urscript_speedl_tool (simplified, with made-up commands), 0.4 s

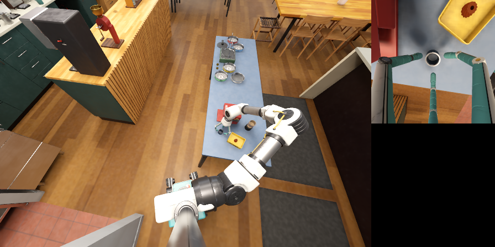R 314 1029 475, 1 100 0, -48 0 -88, 61, tips 0 -37 199, 33 18 199, -32 19 199. Base. Camera 1087, 0 89 47, 100 1 0

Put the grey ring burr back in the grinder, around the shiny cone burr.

speedl(in_tool([-0.001, -0.002, 0.005, 0.00, 0.00, -0.01]), a=5)
rq_move(165)
set_thumb([0.000, 0.000, 0.000])
set_index([0.000, 0.000, 0.000])
set_middle([0.000, 0.000, 0.000])
set_base([0.000, 0.000, 0.000])
